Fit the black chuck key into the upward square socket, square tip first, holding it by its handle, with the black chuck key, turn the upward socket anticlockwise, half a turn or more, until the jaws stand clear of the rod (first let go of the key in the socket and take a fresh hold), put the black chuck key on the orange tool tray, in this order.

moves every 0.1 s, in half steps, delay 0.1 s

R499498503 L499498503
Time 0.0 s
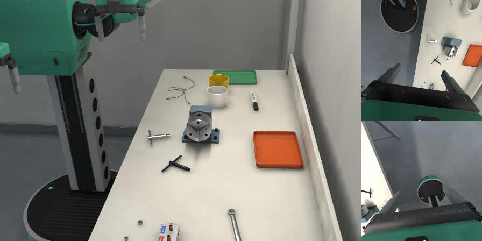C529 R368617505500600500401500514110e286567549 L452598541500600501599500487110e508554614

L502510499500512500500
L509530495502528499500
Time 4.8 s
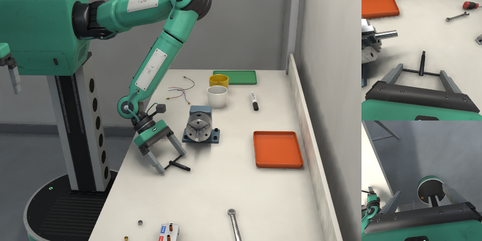C529 R368617505500600500401500514110e286567549 L484689517557571459441500419099e502576569

hold
hold
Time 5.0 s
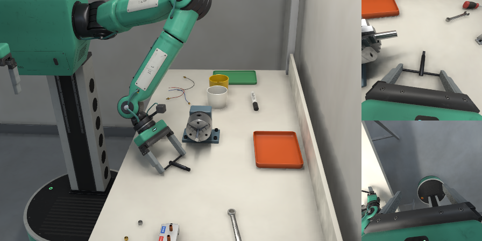C529 R368617505500600500401500514110e286567549 L484689517557571459441500419099e502576569

L492480503501500502500
L485458501505498507500
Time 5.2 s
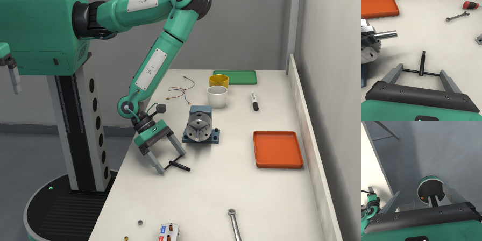C529 R368618505500600500401500514110e286567549 L484687517557571459441500419099e502575570

L482430502511494517500
L482410504519492527500
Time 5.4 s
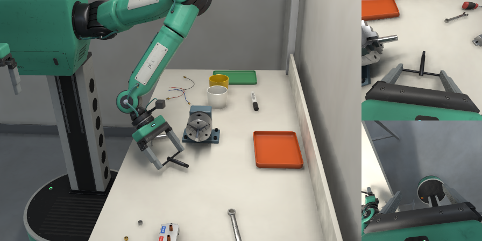C529 R368618505500600500401500514110e286567549 L482683517555574461442500418099e502573572

L488404509523492534500
L496406512525490538500
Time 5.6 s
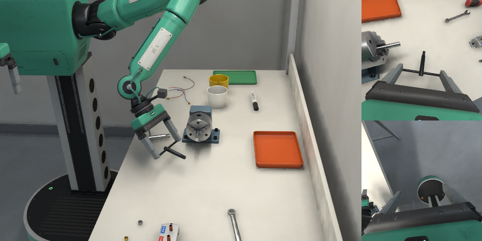C529 R368617505500600500401500514110e286567549 L481673517547583469445500417099e504567580

L504408518525490544500
L514410520526490548500
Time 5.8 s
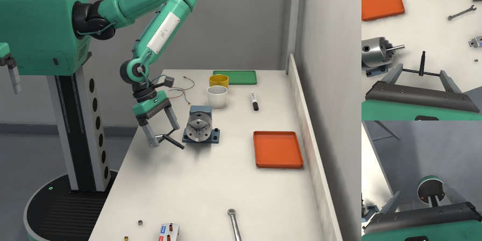C529 R368617505500600500401500514110e286567549 L480664518535591479448500415099e507562590

L522418526526488548500
L529426532526488548500
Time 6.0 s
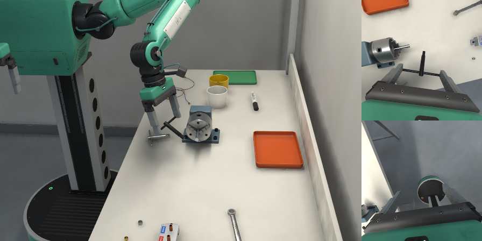C529 R368617505500600500401500514110e286567549 L482655520518598489451499413099e510562600

L535436536525490550500
L539446541525490550500
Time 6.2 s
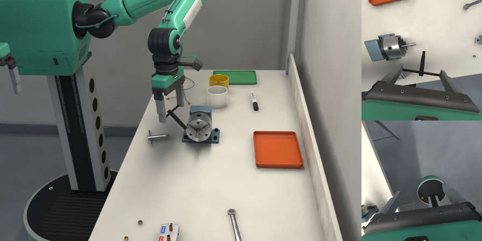C529 R368617505500600500401500514110e286567549 L486648524500600499455499411099e513565608

L545460547523490551500e515530529
L548470550523490551500e511524524
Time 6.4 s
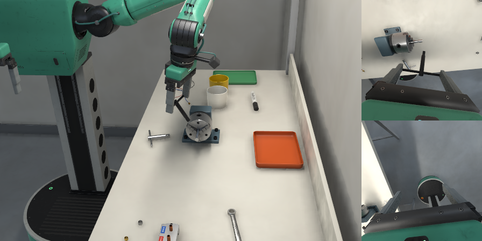C529 R368617505500600500401500514110e286567549 L490643528481598508459499409099e516569613

L550484554521490552500e510526516
L551496558521490552500e510528509
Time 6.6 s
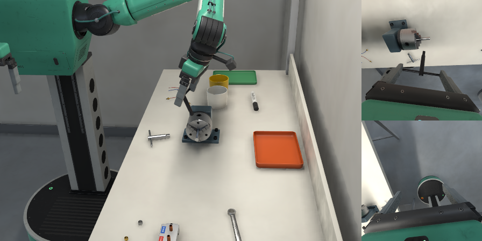C529 R368617505500600500401500514110e286567549 L495640533462591514462499407099e517571616

L545504552518492544500e508526504
L535508543512494534500
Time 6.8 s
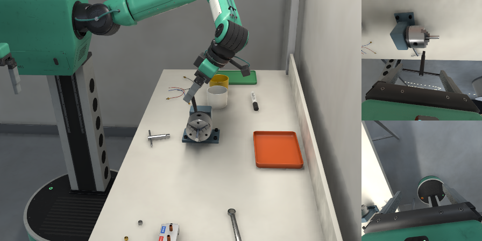C529 R368617505500600500401500514110e286567549 L501640538445581519466499406099e518573618

L522508530508496523500
L511504519505498513500
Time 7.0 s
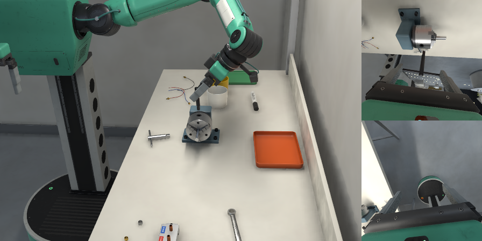C529 R368617505500600500401500514110e286567549 L505642542434573521468499405099e518575619

L502502512
hold
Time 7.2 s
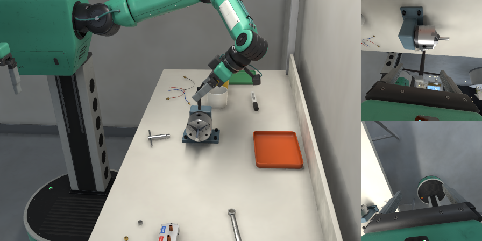C529 R368617505500600500401500514110e286567549 L505642543433571522469499405099e518576619

L500498504
hold
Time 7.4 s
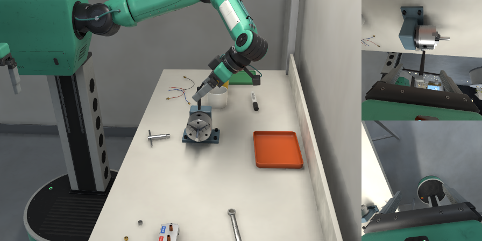C529 R368617505500600500401500514110e286567549 L505642543433571522469499405099e518576619

hold
hold
hold
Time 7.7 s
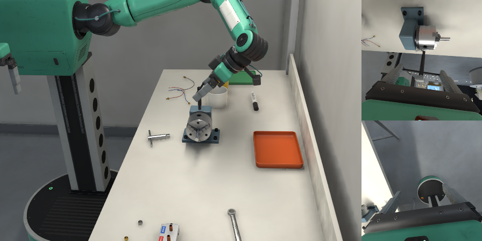C529 R368617505500600500401500514110e286567549 L505642544433571522469500405099e518576619

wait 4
L494512502500498500500
L492526501
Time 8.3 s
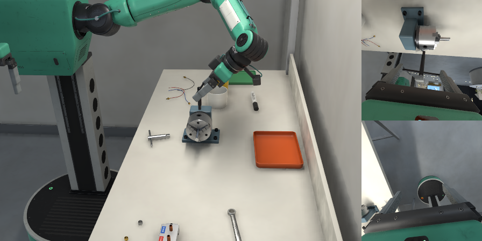C529 R368617505500600500401500514110e286567549 L505643544433571522469499405099e518576619

L494524502499498503500
L496512501
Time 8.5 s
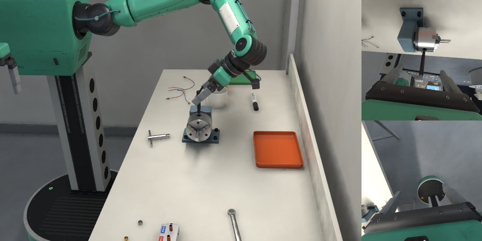C529 R368617505500600500401500514110e286567549 L505647543432570521470499405099e519577618

L499506503
L497504503
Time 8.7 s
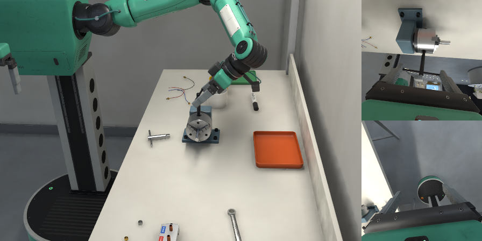C529 R368617505500600500401500514110e286567549 L505648543432570521470499405099e519578618

L499504503
L499504503
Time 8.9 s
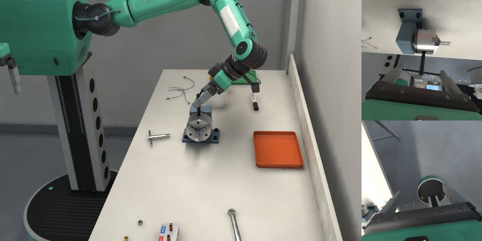C529 R368617505500600500401500514110e286567549 L505648543432570521470499405099e519578618

L499502503
hold
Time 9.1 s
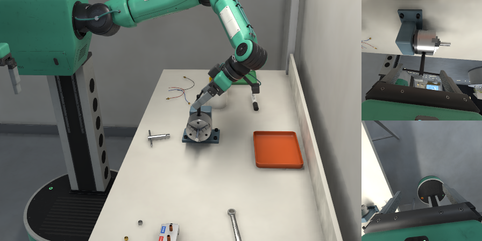C529 R368617505500600500401500514110e286567549 L505649543432570521470499405099e519578618

hold
L497500503
L497504503
